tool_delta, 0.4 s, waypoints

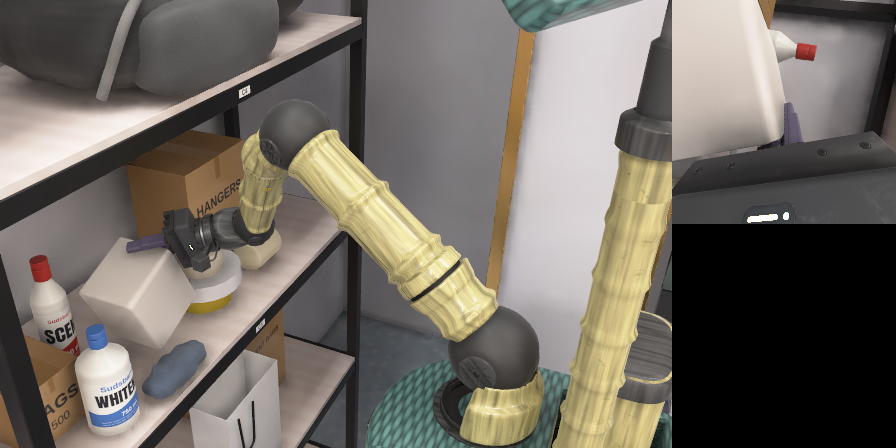R -365 614 1022, -98 21 -5, -18 -92 -35, 4. Camera 1887, 0 48 88, 100 0 0

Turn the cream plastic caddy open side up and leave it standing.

R524520516521500464496
